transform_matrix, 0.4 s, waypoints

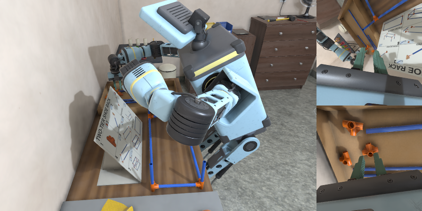R 598 -399 71, 0 0 -100, -97 -23 0, 24. L 399 107 333, 1 -71 -71, 71 51 -50, 22. Base. Camera 313 908 770, 0 -83 -55, -100 2 -3
right matrix: 0.227 -0.974 0.001 0.598 -0.974 -0.227 0.004 -0.399 -0.004 -0.002 -1.000 0.071; gripper: 0.024
left matrix: -0.709 0.705 0.011 0.399 0.492 0.506 -0.708 0.107 -0.505 -0.497 -0.706 0.333; gripper: 0.022
base: 0.000 0.000 0.000

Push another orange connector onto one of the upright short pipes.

right matrix: 0.250 -0.968 0.007 0.594 -0.968 -0.250 -0.001 -0.395 0.003 -0.007 -1.000 0.043
left matrix: -0.707 0.707 0.010 0.399 0.494 0.504 -0.708 0.107 -0.506 -0.496 -0.706 0.332
